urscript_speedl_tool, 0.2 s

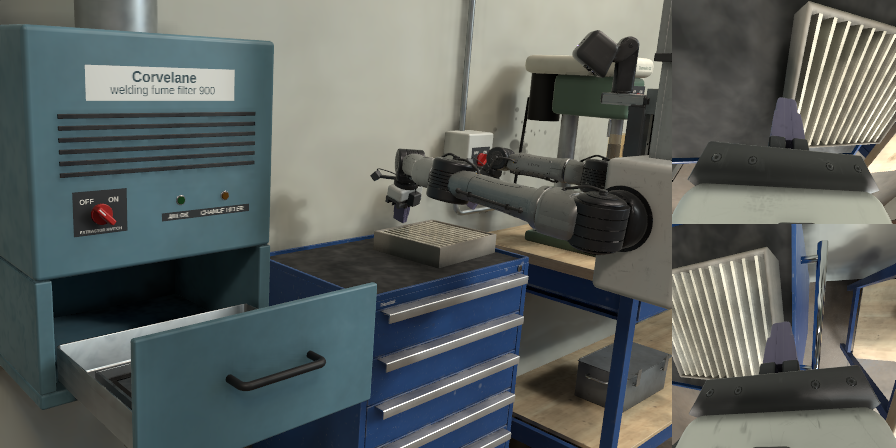R 453 419 2228, -44 88 20, 64 16 75, 0. L 205 420 1982, -6 95 30, 72 -17 67, 0. Base. Camera 550, 1 22 98, 100 -4 0

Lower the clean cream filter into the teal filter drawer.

speedl(in_tool([-0.046, 0.005, 0.085, 0.00, 0.00, 0.00]), a=5) # right
rq_move(255) # right
speedl(in_tool([-0.028, -0.011, 0.096, 0.00, 0.00, 0.00]), a=5) # left
rq_move(255) # left
set_base([0.000, 0.000, 0.00])
